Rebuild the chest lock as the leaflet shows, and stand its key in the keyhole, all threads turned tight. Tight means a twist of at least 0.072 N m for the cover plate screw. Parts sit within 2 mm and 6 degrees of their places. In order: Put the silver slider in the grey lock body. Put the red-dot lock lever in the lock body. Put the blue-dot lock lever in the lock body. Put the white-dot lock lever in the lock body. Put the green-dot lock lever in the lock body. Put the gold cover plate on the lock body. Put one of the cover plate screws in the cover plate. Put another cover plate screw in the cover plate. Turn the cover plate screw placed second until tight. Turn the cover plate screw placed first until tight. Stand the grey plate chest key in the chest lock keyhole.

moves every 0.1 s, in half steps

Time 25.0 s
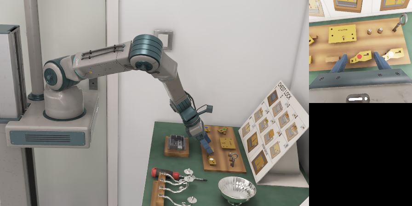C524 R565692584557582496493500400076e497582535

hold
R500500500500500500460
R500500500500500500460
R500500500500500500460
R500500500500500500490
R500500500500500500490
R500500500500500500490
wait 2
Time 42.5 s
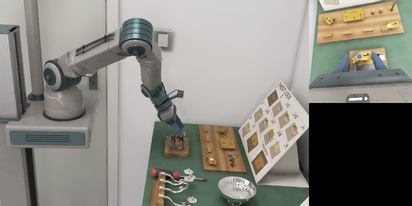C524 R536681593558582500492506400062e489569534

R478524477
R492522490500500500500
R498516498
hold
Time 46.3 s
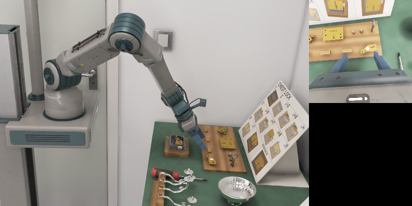C524 R557679567557582498494502400074e482565528

R550522449496500499500
R534532466
R518532483
R507524495
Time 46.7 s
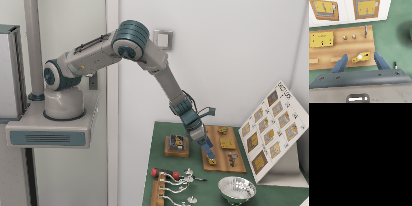C524 R564685561557582497494500400074e485570527

R500514500
hold
hold
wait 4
R502516500
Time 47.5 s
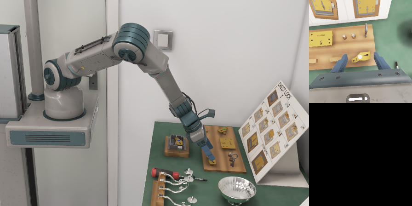C524 R564686561558582497494500400074e486572526

R504530501
R504532501500500502500
R502522498
R500512500
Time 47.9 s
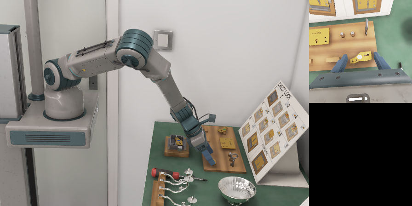C524 R565692561557582496494500400074e488576525

hold
hold
R500500502500500500460
R500500500500500500460
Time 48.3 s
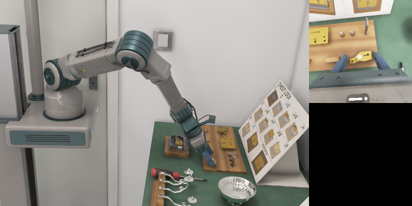C524 R565692561557582496494500400074e488577525

R500500500500500500460
R500500500500500500490
R500500500500500500490
R500500500500500500490
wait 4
R500484500
R497464503
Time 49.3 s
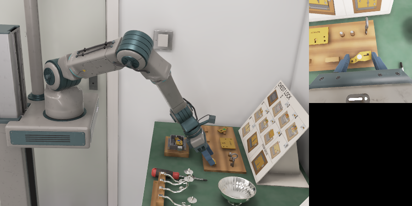C524 R565692561557582496494500400062e488576525

R485444515e478452510
R469436530502500500500e471446512
R449450546504502499500e476456509
R435472564e486474507
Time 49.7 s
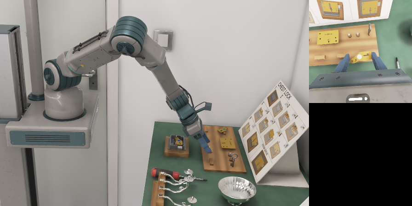C524 R560681565557582497493501400062e483566528

R427492573504502499500
R425498574504502501500
R425500572506502501500
R430504569
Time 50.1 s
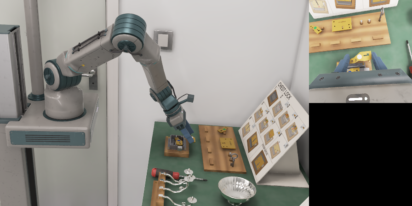C524 R545679580557582498492504400062e484565529

R441514557504500501500
R456522544
R474526525
R490524508
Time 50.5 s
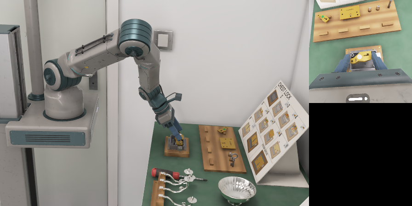C524 R534683591557582500492506401062e489570531

R498514502
hold
R500500500
hold
hold
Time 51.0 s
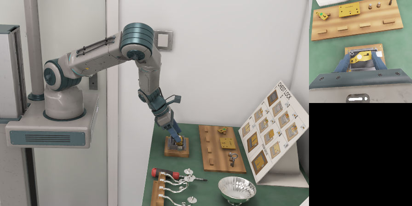C524 R534685591557582500492506401062e490572531

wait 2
R500502500
R500506498
R500510498
R500512500
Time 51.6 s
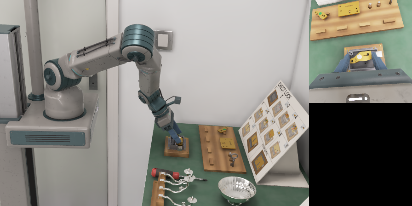C524 R534686591557582500492506401062e490573531

R500512500
R500512500
R500500500
hold
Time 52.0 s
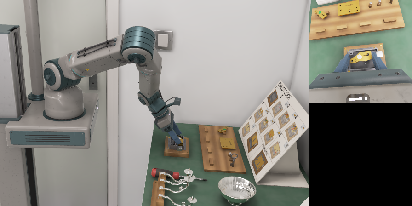C524 R534687591557582500492506400062e491575531

hold
hold
hold
hold
R500500500500500500510
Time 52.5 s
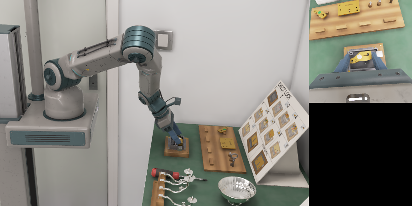C524 R534687591557582500492506400063e491574531

R498500500500502498506
hold
hold
hold
hold
